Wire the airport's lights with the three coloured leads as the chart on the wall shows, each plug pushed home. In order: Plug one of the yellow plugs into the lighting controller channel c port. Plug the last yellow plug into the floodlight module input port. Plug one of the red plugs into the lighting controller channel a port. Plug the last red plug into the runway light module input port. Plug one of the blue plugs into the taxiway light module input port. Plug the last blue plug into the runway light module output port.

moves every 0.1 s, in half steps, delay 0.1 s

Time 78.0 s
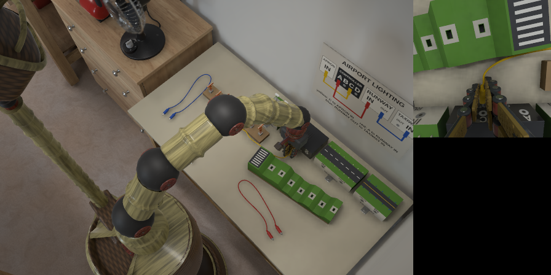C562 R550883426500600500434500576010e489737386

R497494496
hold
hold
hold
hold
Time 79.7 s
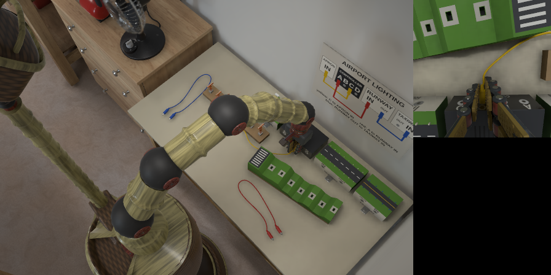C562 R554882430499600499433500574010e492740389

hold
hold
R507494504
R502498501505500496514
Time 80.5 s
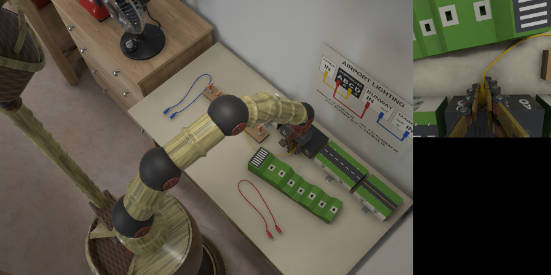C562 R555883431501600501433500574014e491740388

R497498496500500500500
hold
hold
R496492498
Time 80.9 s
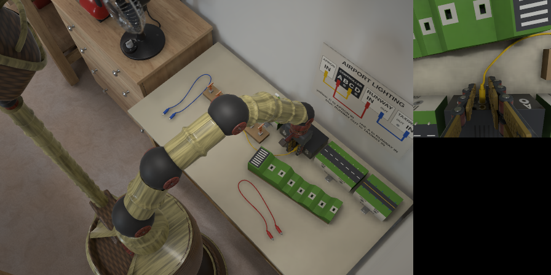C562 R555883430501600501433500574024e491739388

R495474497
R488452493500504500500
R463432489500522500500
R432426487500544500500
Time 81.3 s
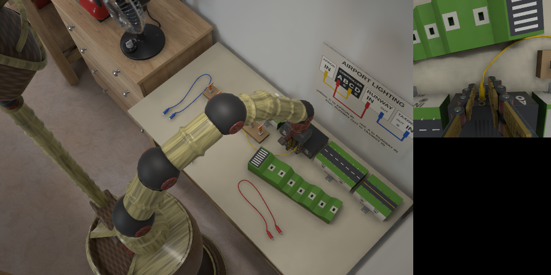C562 R552875429501600501437500578024e487733386

R400438488500566500500
R380458491500580500500
R374478494499588502500
R378488494501592503500
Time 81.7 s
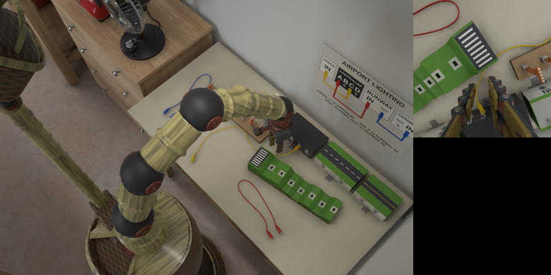C562 R530866427502600500484500599024e472720383

R386494493501594503500
R388496493501594503500
R390496494501592503500
R389498495501592503500
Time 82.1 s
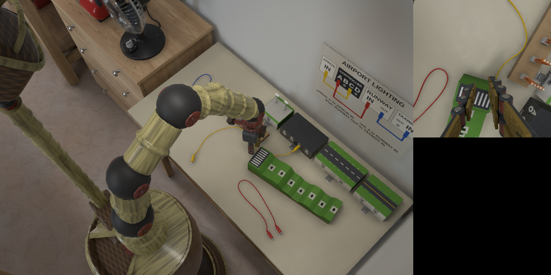C562 R507866426501600499547500588024e460713381

R389500495501592503500
R387502494501594503500
R383504494504594502500
R378506494504592502500
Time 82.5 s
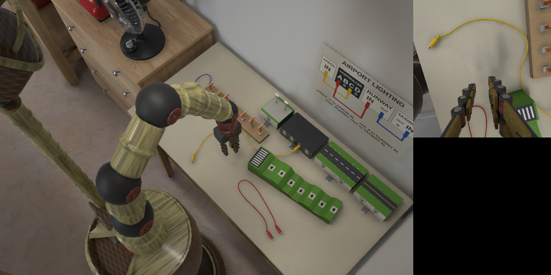C562 R484866425501600499591500541024e448709380

R378506494502584501500
R383510494501574503500
R396514495501556503500e463498514
R412516496501540503500e470502518
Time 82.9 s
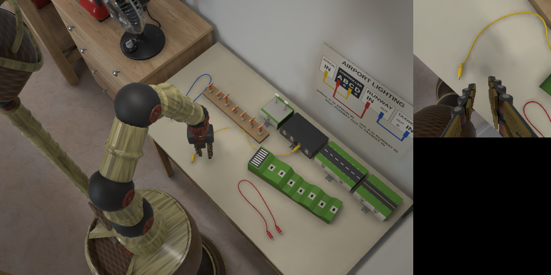C562 R461869424501600499600499491024e438708380

R431520497501522503500e481504519
R450522496e490510519
R474514498e499508515
Re502504508
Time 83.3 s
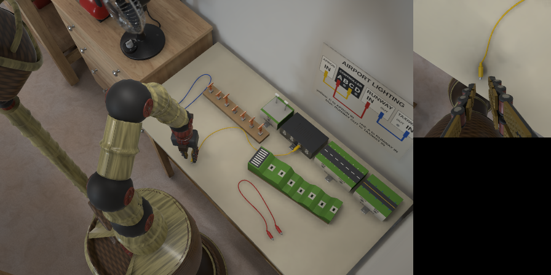C562 R450873423500600499598499481024e434709383

R499498497502500501500
hold
hold
R503510515
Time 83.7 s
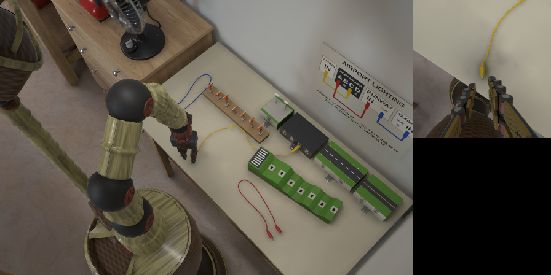C562 R450873423500600500598500481024e434709383

R508526532
R511542535
R509548530502500501500
R505546516
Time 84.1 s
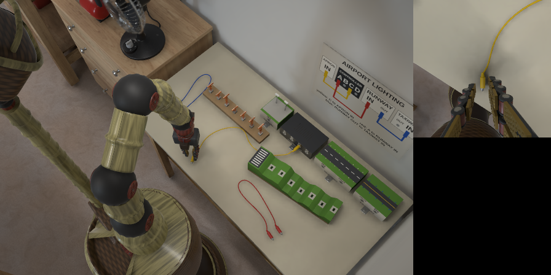C562 R452881430499600499598500481024e438715392

R502538505
R501528498
R499520497
hold
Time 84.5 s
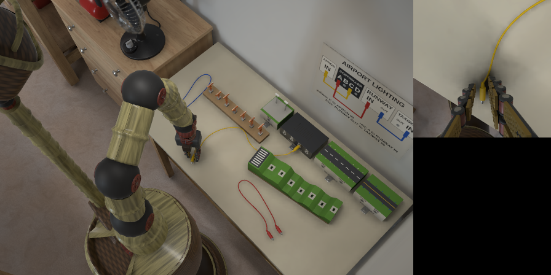C562 R452888431499600500598501481024e440720397

R499502497
hold
hold
R499502497500500500475
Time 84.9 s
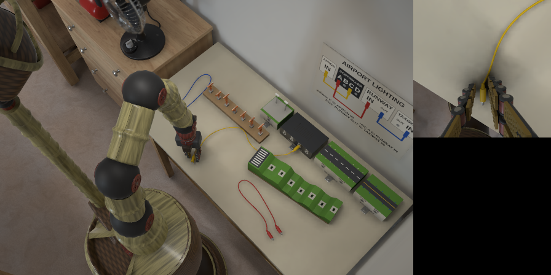C562 R452888431500600500598500481024e440720397

hold
hold
hold
hold
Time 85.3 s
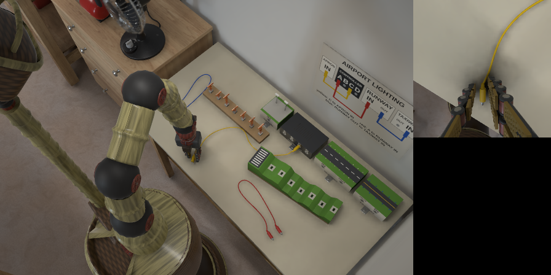C562 R452888431500600500598500481024e440720397

hold
R496500498499500502500
hold
hold
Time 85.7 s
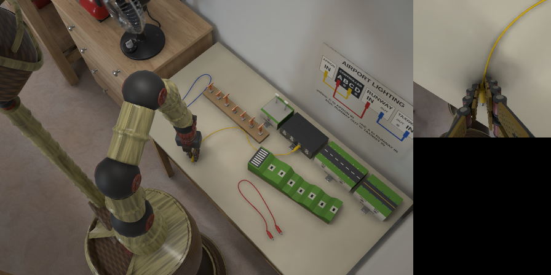C562 R452888431500600500598500481011e440720398

R497500496
R498496495
R502478496500498500500
R509454500500492500500
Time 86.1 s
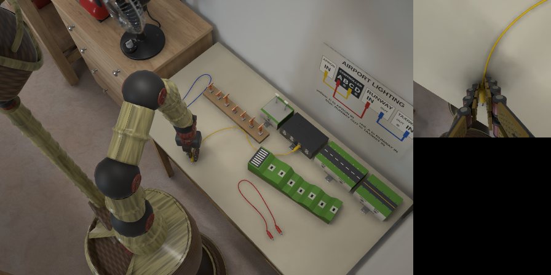C562 R452887431500600500598500481010e440720397

R531430510504470497500
R552420517505448496500
R566428524506434497500
R574442528506430497500
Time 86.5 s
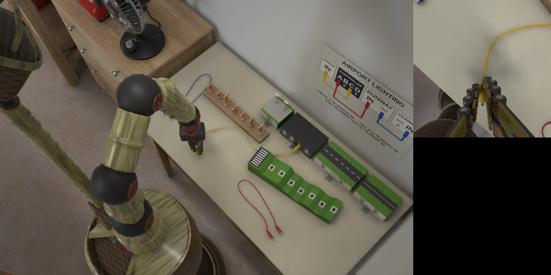C562 R461873434501600504599499512010e440712387

R572456527506426497500
R568464525506426497500
R566468524508426498500
R565472523509426500500
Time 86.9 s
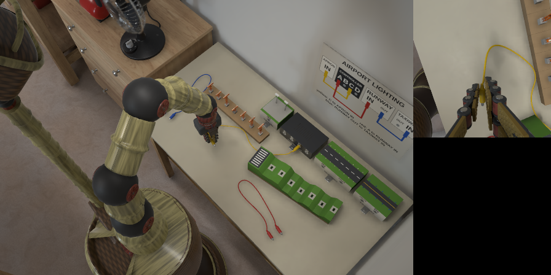C562 R475866441498600509581496559010e445710384

R565476523509426500500
R563478522508426502500
R565480523508426502500
R565482523507426504500
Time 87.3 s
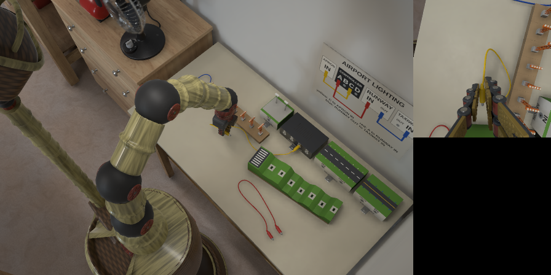C562 R488862446491599513541492591010e452713384

R566484521506426506500
R567484522505426507500
R573484525505426507500
R574486526505426507500
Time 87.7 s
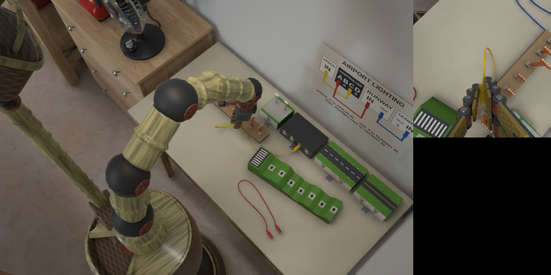C562 R502859451480598509491489599010e463720389

R582488530503426506500
R586490530501430507500
R582494528501442507500
R573500525500456504500
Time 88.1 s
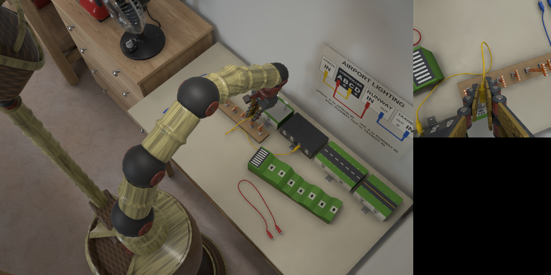C562 R519857458472596498447486584010e476732398

R555508520502476501500
R537512515
R518508505
R505502498501500498500
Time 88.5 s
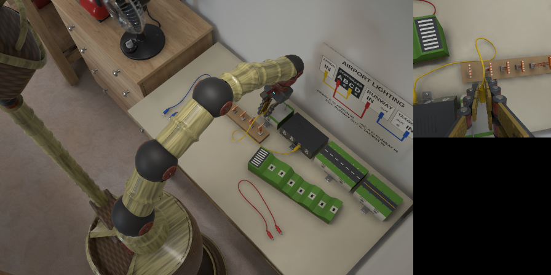C562 R527860462471596496439485578010e482739401

R499496497
hold
hold
R498506499498496504500
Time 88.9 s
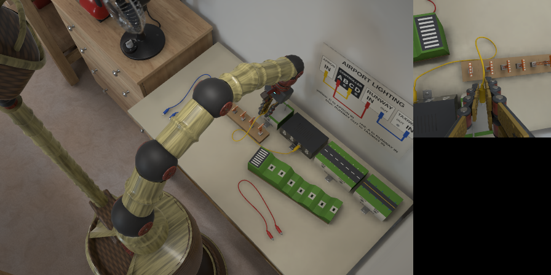C562 R527860462472596496439485578010e482739402

R496514498496494507500
R496526498495494509500
R499532497495498509500
R497534496496500507500
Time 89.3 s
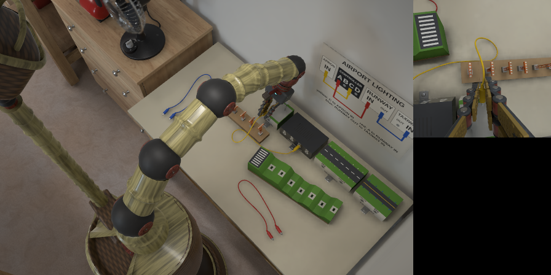C562 R527865462467594492437485576010e485745405

R497532494497500505500
R493528492
R490524490
R491524491503500495500
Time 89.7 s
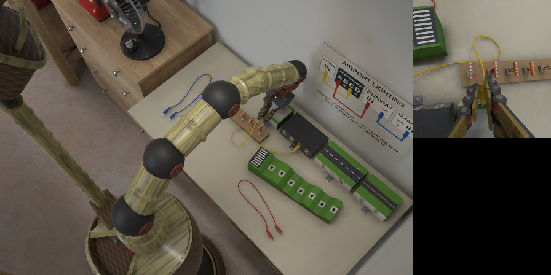C562 R526872461464593490437484576010e487750406

R493526492506500492500
R495528493511500488500
R495530493513500484500
R496526495514500482500
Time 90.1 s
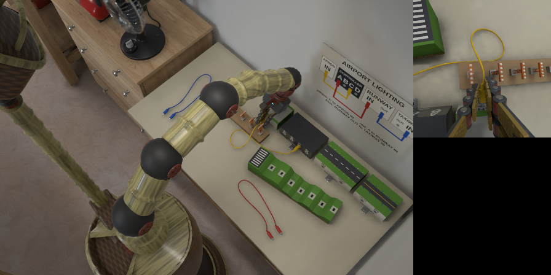C562 R525878460472596496436484575010e484747404

R496520495513500484500
R499510497510500490500
hold
hold
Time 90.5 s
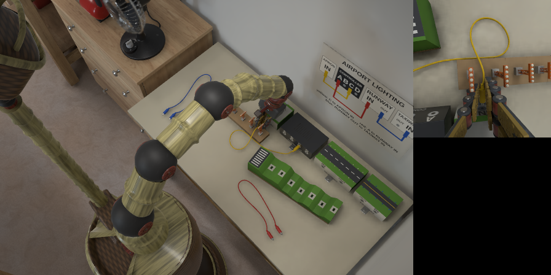C562 R525881460479598502435484574010e482745402

hold
hold
hold
hold
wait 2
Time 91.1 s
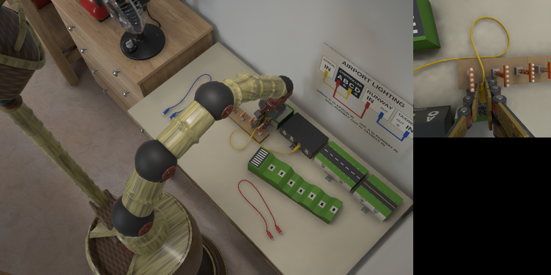C562 R525881460479598502435484574010e482744402

R500498496505500496500
R500500496508500489500
R500500496512500486500
R501498498511500488500
R504498502508502489500
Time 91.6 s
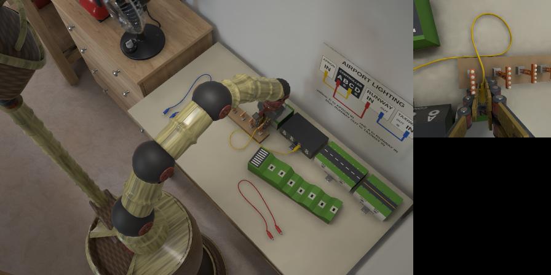C562 R525882460486599508434484573010e480741400

R505500503506500492500
R506498506
R511494506503500499500
R511492508
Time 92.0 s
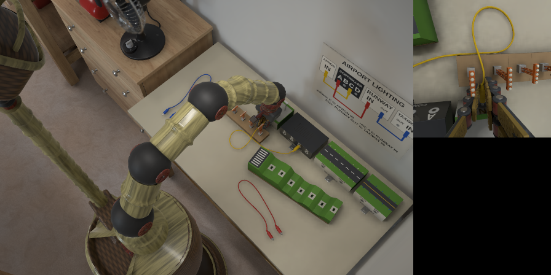C562 R526882461490599512433485573010e479741400

R513492509
R515492510
R517492511
R518492512
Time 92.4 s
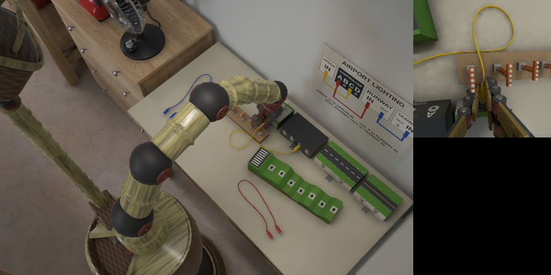C562 R527882462489599511433484573010e480742400

R513492509
hold
hold
R505494503
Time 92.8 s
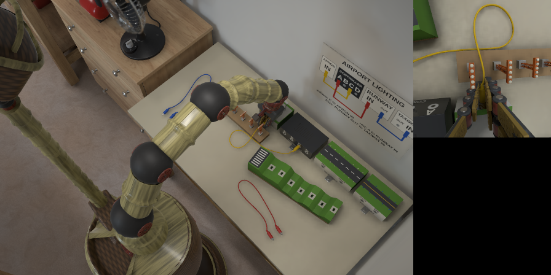C562 R527882462489599511434484573010e480742401

R501496498502500496510
R499496497502500496509
hold
hold
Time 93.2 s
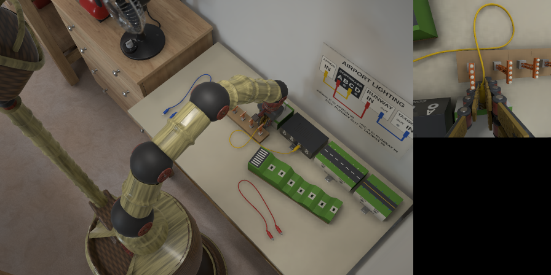C562 R527882462490599511433485573010e479741400

hold
hold
hold
R500488496
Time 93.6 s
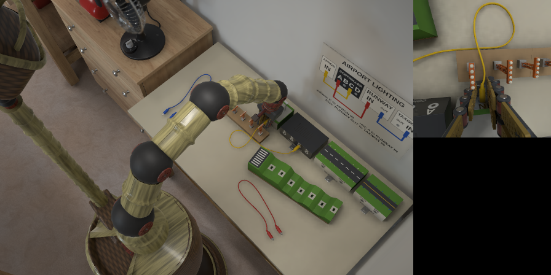C562 R527882462490599512433485573019e479741400

R501476494
R504460493
R506448492
R508436493
